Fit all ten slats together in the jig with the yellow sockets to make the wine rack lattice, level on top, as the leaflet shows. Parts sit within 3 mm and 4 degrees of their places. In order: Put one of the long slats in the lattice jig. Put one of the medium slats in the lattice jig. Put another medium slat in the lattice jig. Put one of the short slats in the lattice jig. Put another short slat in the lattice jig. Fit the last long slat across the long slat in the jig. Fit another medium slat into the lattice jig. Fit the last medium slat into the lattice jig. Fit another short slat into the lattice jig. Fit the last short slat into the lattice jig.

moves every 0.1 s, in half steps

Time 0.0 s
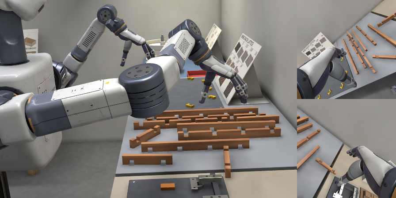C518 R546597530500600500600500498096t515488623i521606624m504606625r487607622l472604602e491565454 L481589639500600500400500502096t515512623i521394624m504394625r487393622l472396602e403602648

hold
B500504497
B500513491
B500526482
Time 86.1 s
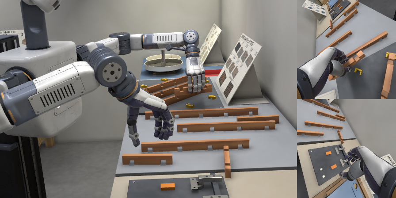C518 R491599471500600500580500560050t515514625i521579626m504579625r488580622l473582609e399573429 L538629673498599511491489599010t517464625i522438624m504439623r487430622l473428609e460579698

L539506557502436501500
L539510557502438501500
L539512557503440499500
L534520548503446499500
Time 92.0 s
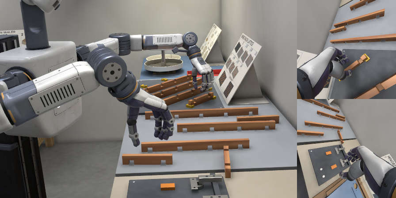C518 R491599471500600500580500560050t515514625i521579626m504579625r488580622l473582609e399573429 L548633689491599508440488579027t515475625i521433625m504432625r487432622l473430609e460580698

L501478467499496502500
L503476439499492502500
L502482418497488501500
L501488392495486502500
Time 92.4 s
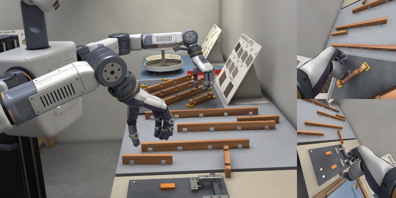C518 R491599471500600500580500560050t515514625i521579626m504579625r488580622l473582609e399573429 L548629678489599507436488576027t515475625i521433625m504432625r487432622l473430609e460579699

L501492373495482502500
L503498363495482502500
L503498361494482500500
L501500360493480502500
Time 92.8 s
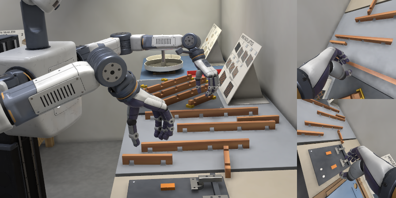C518 R491599471500600500580500560050t515514625i521579626m504579625r488580622l473582609e399573429 L549628651487599502427489568027t515475625i521433625m504432625r487432622l473430609e463579697

L501500360493480502500e543482475
L501500360493480502500e551478470
L503500363494480500500e558478463
L501500360496480501500e566476453
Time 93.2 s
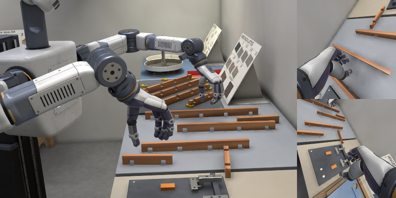C518 R491599471500600500580500560050t515514625i521579626m504579625r488580622l473582609e399573429 L549628626486599497420491559027t515475625i521433625m504432625r487432622l473430609e473575691

L501500360494480500500
L501500360494480500500
L501500360493480502500
L501500360493480502500e572474418
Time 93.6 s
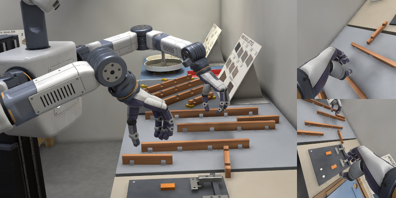C518 R491599471500600500580500560050t515514625i521579626m504579625r488580622l473582609e399573429 L550628598487599491412492548027t515475625i521433625m504432625r487432622l473430609e488570679

L501500362494480500500
L501498362494480498500
L501500362494480500500
L503504363494480500500e554490385
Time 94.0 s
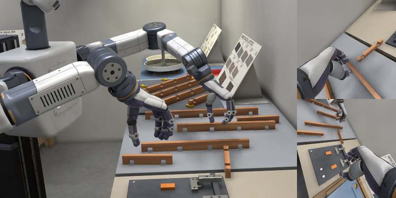C518 R491599471500600500580500560050t515514625i521579626m504579625r488580622l473582609e399573429 L550628566488598485406494534027t515475625i521433625m504432625r487432622l473430609e502567658

L502508365494480498500e546490378
L500512381494484498500e534496389
L498518399496486499500
L500524430496490499500
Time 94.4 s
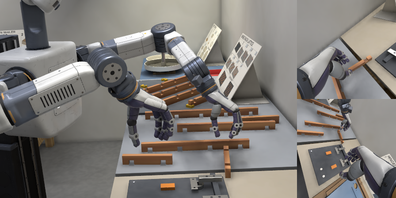C518 R491599470500600500580500560050t515514625i521579626m504579625r488580622l473582609e399573429 L550631541491598481403495523027t515475625i521433625m504432625r487432622l473430609e510566636

L501526451496492499500
L502524477
L501514492
L500508500
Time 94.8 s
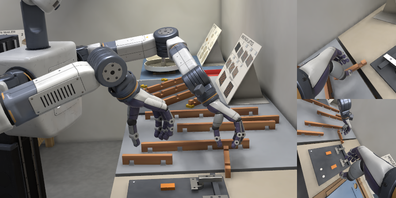C518 R491599471500600500580500560050t515514625i521579626m504579625r488580622l473582609e399573429 L551635534492597479402496519027t515475625i521433625m504432625r487432622l473430609e511569629

hold
hold
hold
L500512500
L500526500
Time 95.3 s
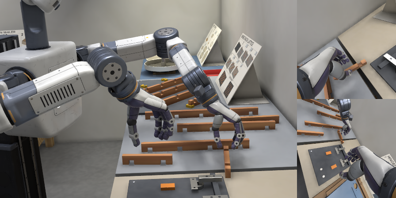C518 R491599471500600500580500560050t515514625i521579626m504579625r488580622l473582609e399573429 L551636534492597479402496519027t515475625i521433625m504432625r487432622l473430609e511570629

L500544500
L500554500
L500550500e503522492
L500538500e502512490
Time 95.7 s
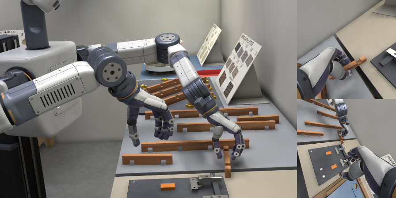C518 R491599471500600500580500560050t515514625i521579626m504579625r488580622l473582609e399573429 L551646534492597479402496519027t515475625i521433625m504432625r487432622l473430609e512575628

L500524500e501506492
L500514500e501508498
hold
hold
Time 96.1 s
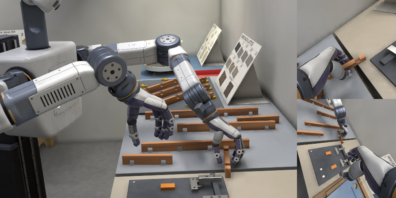C518 R491599471500600500580500560050t515514625i521579626m504579625r488580622l473582609e399573429 L551649534492597479402496520027t515475625i521433625m504432625r487432622l473430609e512576627

hold
hold
Lt501492500i500505500m500506500
Lt502483498i501511497m500511496
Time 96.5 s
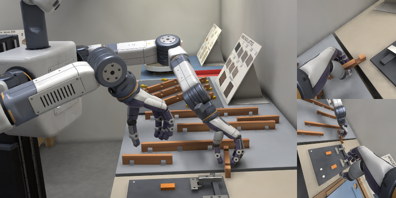C518 R491599471500600500580500560050t515514625i521579626m504579625r488580622l473582609e399573429 L551649534492597479402496519020t516470625i521436625m504435625r487432622l473430609e512576627

Lt502482497i500511496m500511495
Lt502481495i500511496m500511495
Lt502478493i499511496m500510495
Lt501476492i500511496m500510495
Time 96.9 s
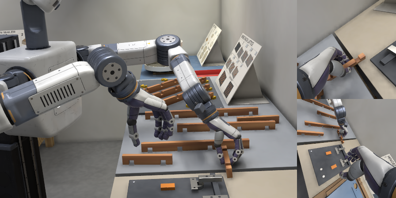C518 R491599471500600500580500560050t515514625i521579626m504579625r488580622l473582609e399573429 L551649534492597479402496519010t517465625i522439624m504441622r487432622l473430609e512576627

Lt500475491m500510495
hold
hold
L500482500
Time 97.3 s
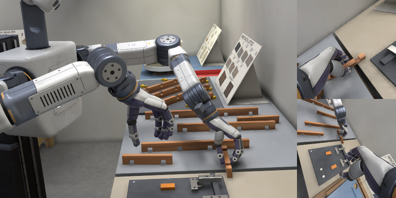C518 R491599471500600500580500560050t515514625i521579626m504579625r488580622l473582609e399573429 L551649534492597479402496519010t517465625i523439624m503441622r487432622l473430609e512576627

L499460502
L499434504500498500500
L497422514502496501500
L488424551500486500500e488450545
